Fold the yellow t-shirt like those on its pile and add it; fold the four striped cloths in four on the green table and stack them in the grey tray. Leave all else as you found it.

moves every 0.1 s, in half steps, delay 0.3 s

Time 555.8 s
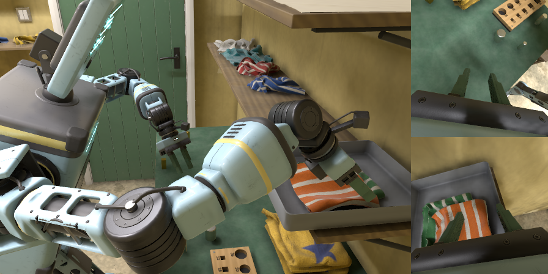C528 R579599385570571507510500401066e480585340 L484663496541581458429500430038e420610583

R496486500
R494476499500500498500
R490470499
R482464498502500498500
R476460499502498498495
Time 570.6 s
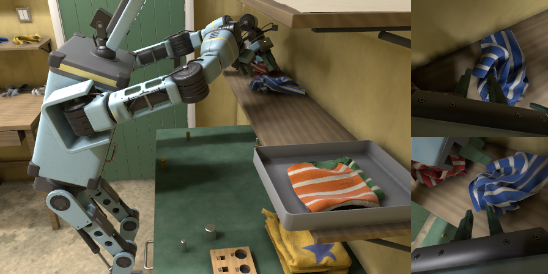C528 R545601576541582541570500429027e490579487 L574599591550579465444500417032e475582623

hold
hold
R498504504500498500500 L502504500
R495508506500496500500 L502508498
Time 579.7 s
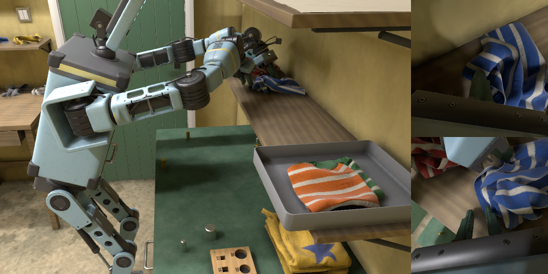C528 R545612580536582545578500437024e491586489 L578611588550579464442500419000e477588620

hold
L502506502
hold
hold
hold
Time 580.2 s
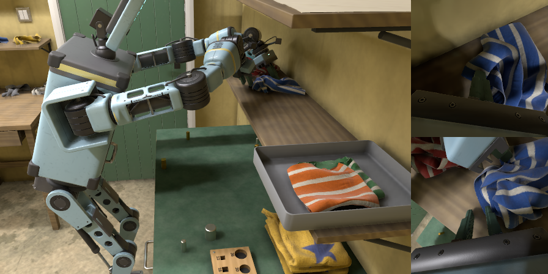C528 R545612580536582545578500437024e491586489 L578611588551578464442500419000e477588620

L500508502
hold
hold
hold
hold
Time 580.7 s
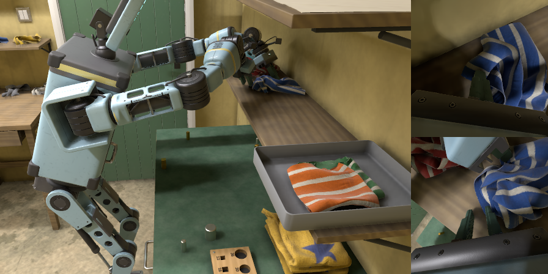C528 R545612580536582545578500437024e491586489 L578611588550578464442500419000e477588620

L502506502
hold
hold
hold
L500508502
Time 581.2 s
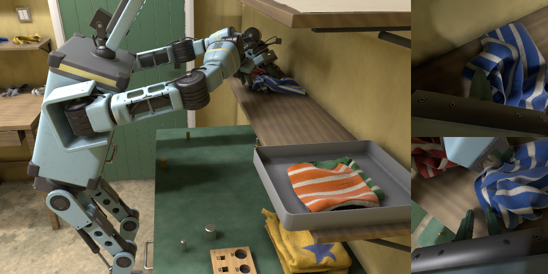C528 R545612580536582545578500437024e491586489 L578611588550579464442500419000e477588620

hold
hold
hold
hold
L502506502
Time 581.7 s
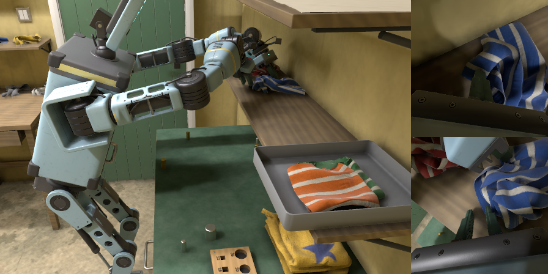C528 R545612580536582545578500437024e491586489 L578611588551578464442500419000e477588620

hold
hold
hold
L500508502
hold
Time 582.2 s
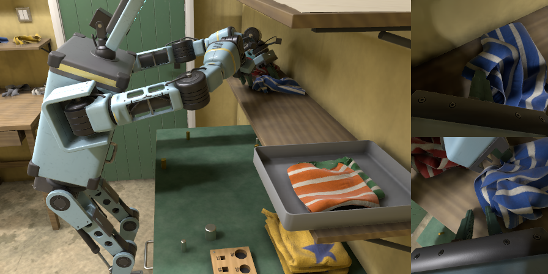C528 R545612580536582545578500437024e491586489 L578611588550579464442500419000e477588620

hold
R502496500 L502506502
R502492500 L502504502
R502484500500500498500 L500502502
R502482500 L500500502
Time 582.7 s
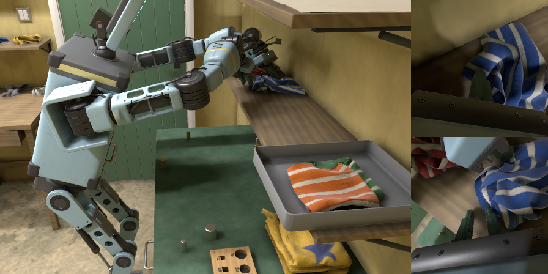C528 R545612580536582545578500437024e491586489 L578611588551578464442500419000e477588620

R502484498
R502488498 L500498500
hold
hold
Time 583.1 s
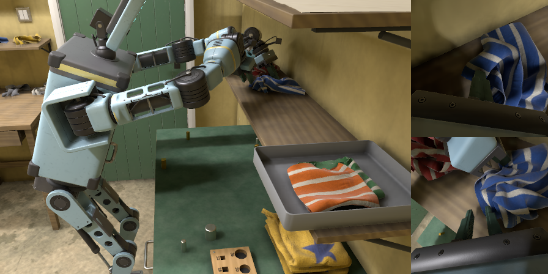C528 R545609580536582545578500437024e491584490 L578611589550579464442500418000e477588620

hold
R500500500500498500500 L500500500500500500507
R500500500500496500500 L502498500
R500502498500496500500 L502494502498500498510
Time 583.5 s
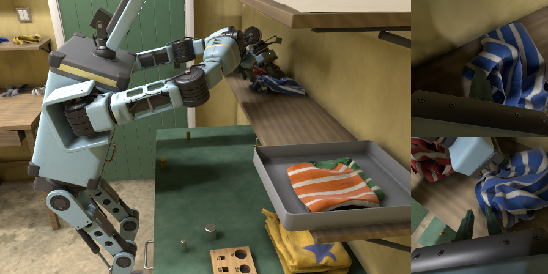C528 R546607580536582545578500437024e491584490 L578611589550579464442500419000e477588620

R501502494500492500500 L502492504496498498500
R501502492500488500500 L503492506494496497513
R501502490498486500500 L507492509492494497500
R501504490498486500500 L511496513492490499505
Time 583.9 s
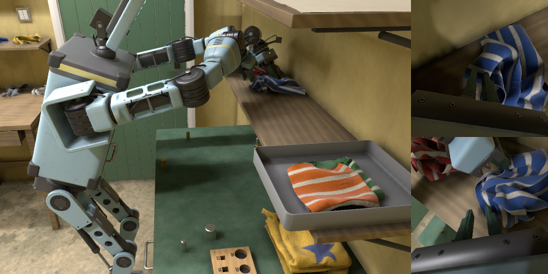C528 R546608580535582546579500439024e491584490 L578610589551578464442500418012e477587620

R501504494500490502500 L513500513494490499500
R500504496500494502500 L511502507496494498500
R500502498500496500500 L509504505496496498500
R500502498500496500500 L507502505498496500500
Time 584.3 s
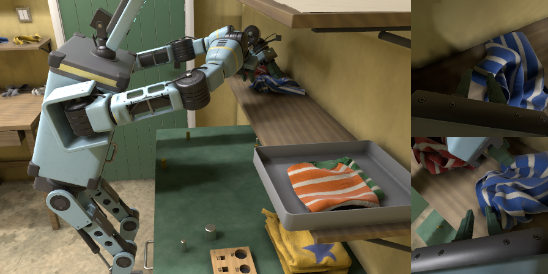C528 R546608578530582549585500448024e491585488 L580608591554576463447496415030e476588621

hold
L500500500500500500503
hold
hold
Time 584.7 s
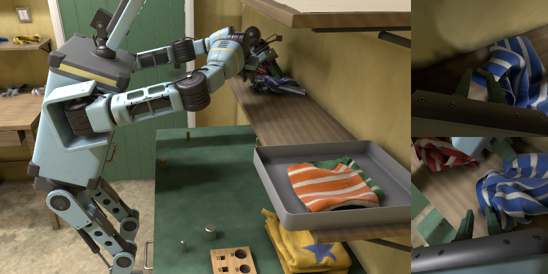C528 R546609577528582550587500451024e492586487 L582609592556574463450495414030e477588620

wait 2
R500502500
R502504502 L500502500
R502506502 L502504500498500500500
R502508500 L502506500
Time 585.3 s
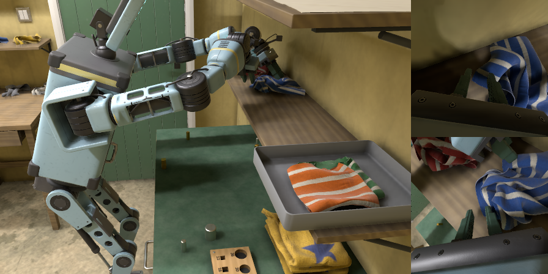C528 R546609577528582550587500451024e492586487 L582609592556574463450495414033e477588620

R502510500 L502506498
R502512500 L502506498500498502500
R502510502 L500506498
R502508502 L500506498498500500500
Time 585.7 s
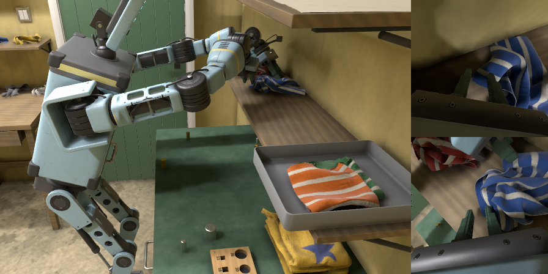C528 R546610577528582550587500451024e492587487 L582610592556574462450494414033e477589620

R502506502
R502506500 L502504500
R502504500502502498500
hold
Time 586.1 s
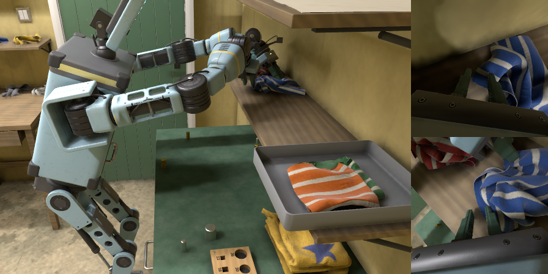C528 R546612578528582550587500451024e492588487 L582611592556574462450493414033e477589620

R500500500500500500500
hold
hold
hold
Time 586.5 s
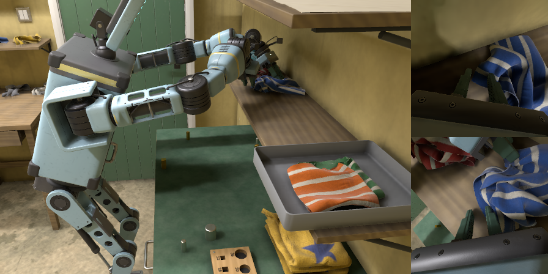C528 R547613578529582550586500450024e492588487 L582611592556574462450493414033e477589620

L500502500
L500504500
L500506500
hold
L500508500
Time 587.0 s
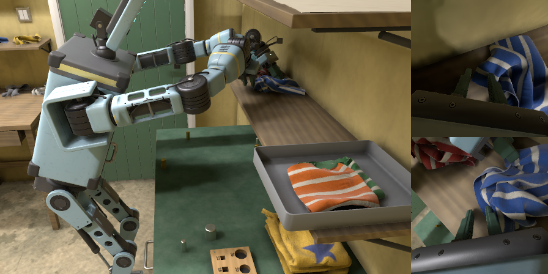C528 R547612578529582550587500450024e492588487 L582611592556574462450493414033e477589620

hold
hold
hold
R500502500
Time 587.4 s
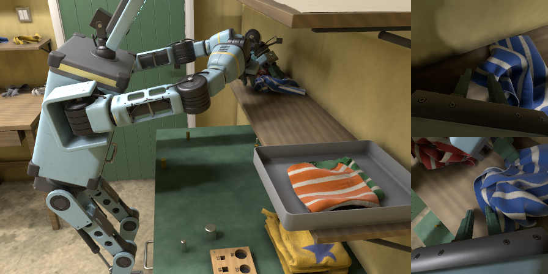C528 R547612578529582550587500450024e492588487 L582611592556573462450493414033e477590620

R500504500
R502506498
R502508498
hold
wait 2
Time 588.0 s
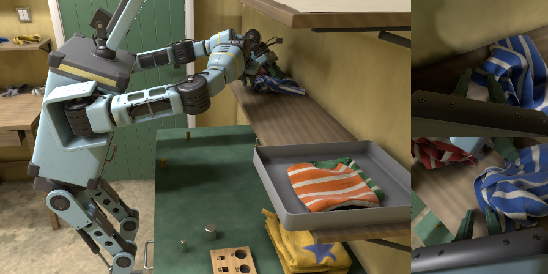C528 R547613578529582550587500450024e492589487 L582611592556573462450494414033e477590620

L500508500500500504496
hold
L498506498500500502500
L498506498500500502497
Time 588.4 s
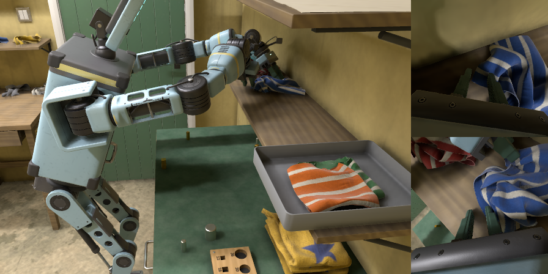C528 R546613578529581550587500450024e492589487 L582611592556573462450493414033e477590620

L498506498500500502490
L500508498
R502508500 L502508502502500502510
hold
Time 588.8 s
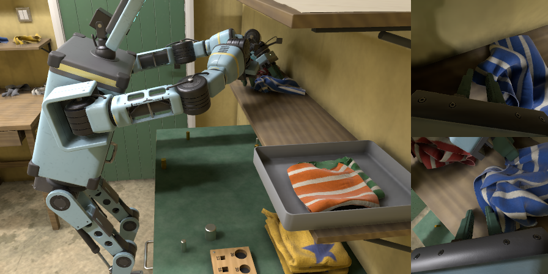C528 R546613578529581550587499450024e492589487 L582611592556573462450493414020e477590620

L502506500
hold
L502508500500500500500
hold
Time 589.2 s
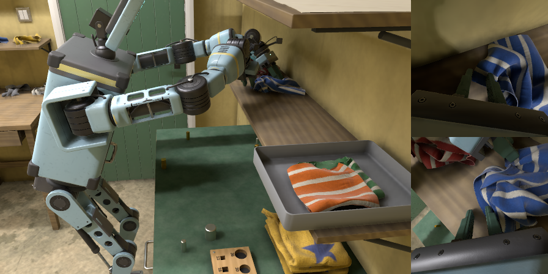C528 R546613578529581550587499450024e492589487 L582611592556574462450493414029e477590620

L502508502500500500496
L502508500
hold
hold
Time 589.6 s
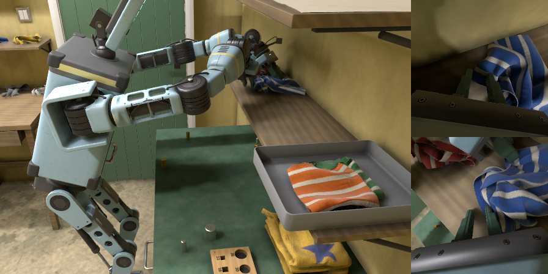C528 R546613578529581550587499450024e492589487 L582611592556574462450493414029e477590621

L502508498500500502497
hold
L502508498502500502496
L500508498
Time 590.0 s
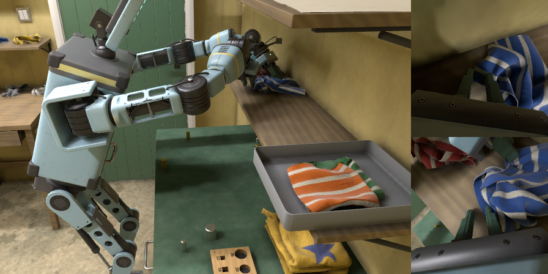C528 R546613578529581550587499450024e492589487 L582611592556573461450493414022e477590621

hold
L502508500
L502508498500500500497
hold
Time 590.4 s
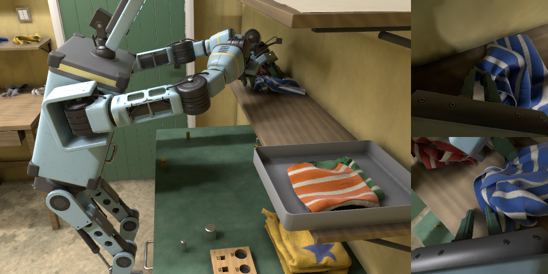C528 R546613578529581550587499450024e492589487 L581611591556574462450493414018e477590621

L502508500
hold
L500508500502500502497
L500508498
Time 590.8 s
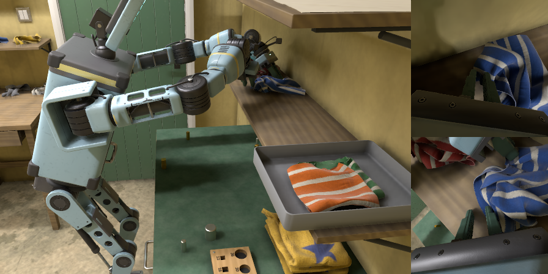C528 R546613578529581550587499450024e492589487 L581611591556573461450493414015e477590622

L502510498502500502497
L500508498
L500508500500500500497
hold
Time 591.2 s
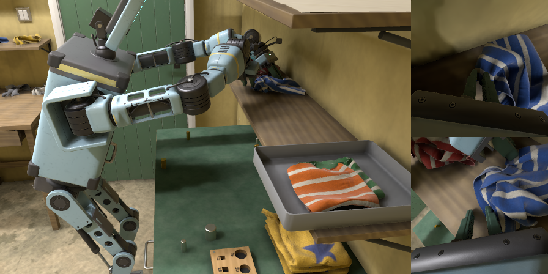C528 R546613578529581550587499450024e492589487 L581611591556574462450493414009e477590622

L502508500502500502505
L502510500502500502500
L502508498500500502495
hold
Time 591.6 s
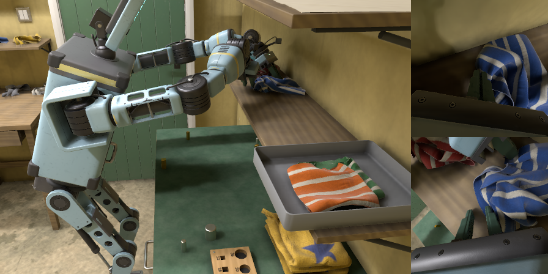C528 R546613578529581550587499450024e492589487 L581611590556573461450493414004e476590623

hold
L502510500
hold
hold
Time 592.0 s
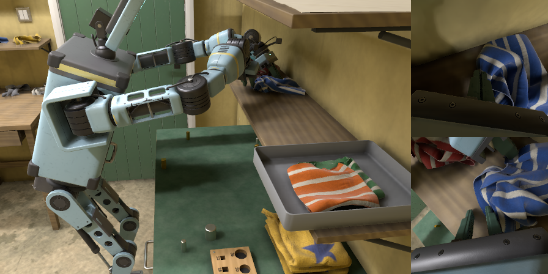C528 R546613578529581550587499450024e492589487 L581611590556574461450492414002e477590622

L502502500
hold
L502500500
L502498500
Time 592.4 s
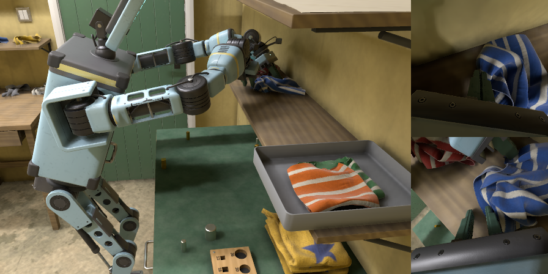C528 R546613578529581550587499450024e492589487 L581611590556574461450492414002e477590622

hold
hold
hold
hold
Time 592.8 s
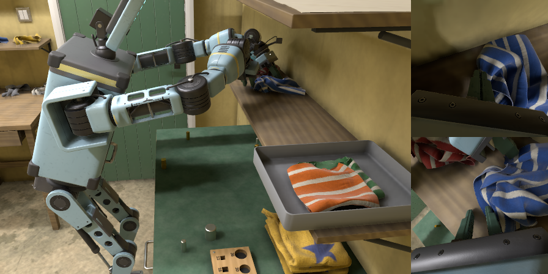C528 R546613578529581550587499450024e492589487 L581611590555574462450492414002e477590621

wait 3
R498508500
R492508503
R487508505
R483506504
R483506504
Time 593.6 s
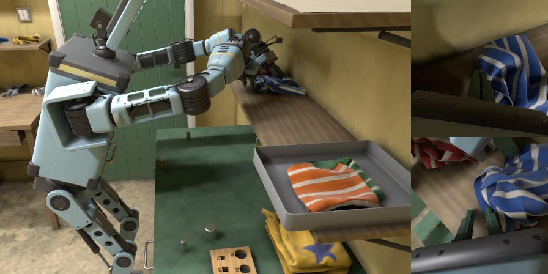C528 R546613578530581550587499450024e492589486 L581611590555574462450492414002e477589621

R483506504
R483506504
R483506504
R483506506
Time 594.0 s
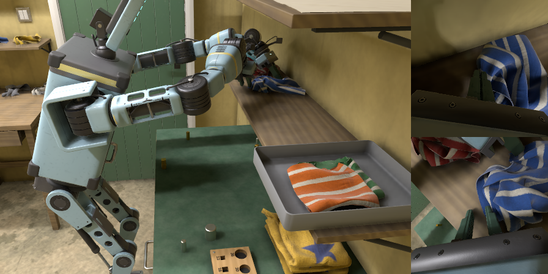C528 R543613579530581550587499450024e492588485 L581611590555574462450492414002e477589621

R485506506
R487506505
hold
hold
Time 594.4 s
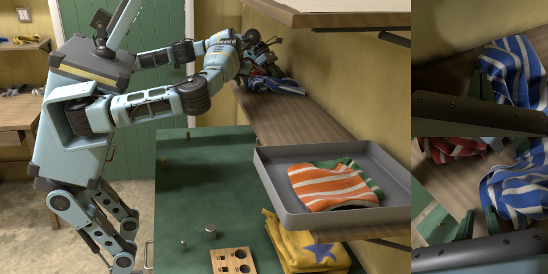C528 R540613579530581550587499450024e492588484 L581611590555574462450492414002e477589621

hold
R500500500
R500498500
R500494500500500502500
R502490498498500502503
R508492497496502498500
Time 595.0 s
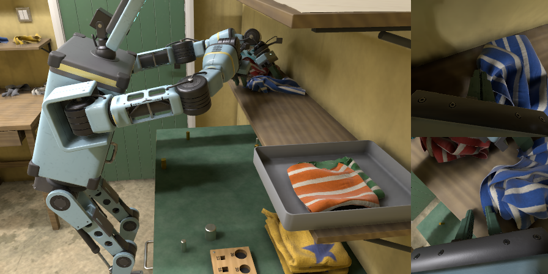C528 R539613580529582550587499450024e492588484 L581611590555574462450492414002e477590621

R512498497497504494500
R512504497497504494500
R506506499496504496500
R502508498
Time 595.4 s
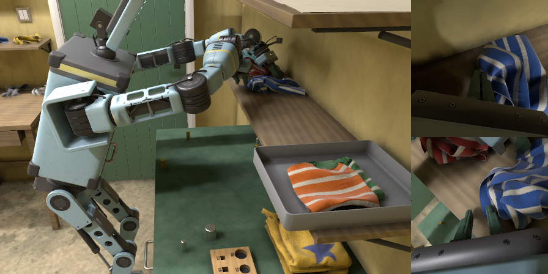C528 R539611579530582548586499450027e492587485 L581611590555574462450492414002e477589621

R500508498498500498500
R500508498
R500504500
hold
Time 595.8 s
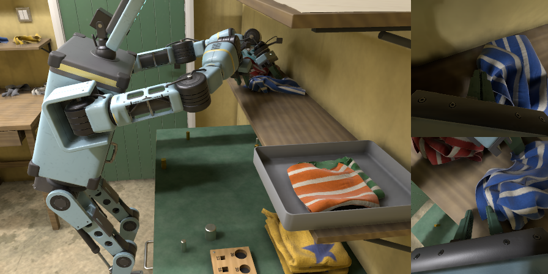C528 R541612579534582546585495447027e492586486 L581611590555574462450492414002e477589621

hold
hold
R500504500
R500506500
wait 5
R502506500
hold
R502506498500500500495
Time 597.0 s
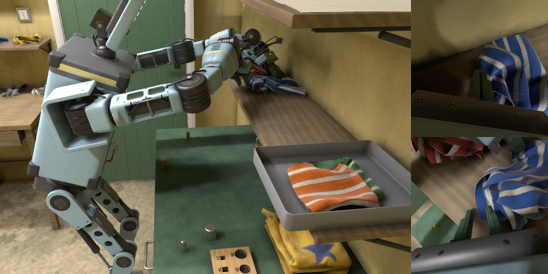C528 R541613579534582546585494447027e492587485 L581611590555574462450492414002e477590621

R504506498
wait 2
R506508499498500500497
R506508497 L502502500
R506506497498502500497
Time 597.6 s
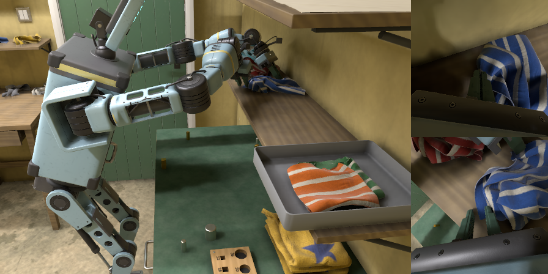C528 R541613579534582546585494448023e492587485 L581611590555574462450492414002e477590621

hold
R508508497498500500497
hold
R504506498500500500497
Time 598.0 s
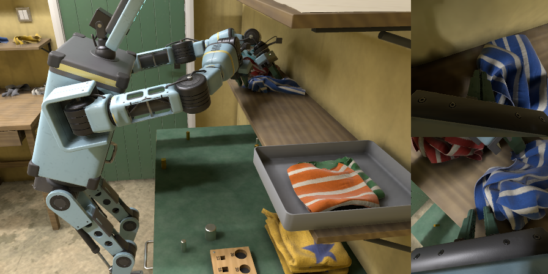C528 R541613579534582546585494448017e492587485 L581611590555574462450492414002e477590621

R506506499
R504506498
hold
R502508498498500500497
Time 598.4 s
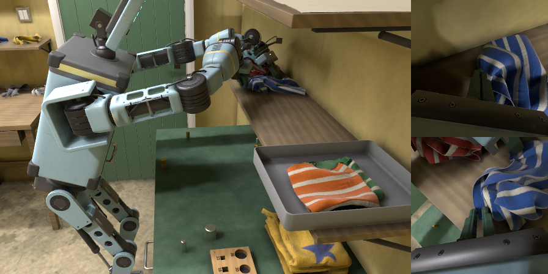C528 R542613578534582546585494448012e492587485 L581611590555574462450492414002e477590621

hold
R502506500
hold
R502506500500502502497
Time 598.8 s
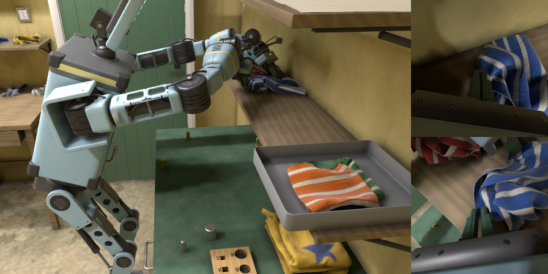C528 R542613578535582546585493448008e492587485 L581611590555574462450492414002e477590621

R502506498
R502508500500500502506
hold
R502506500498500500500
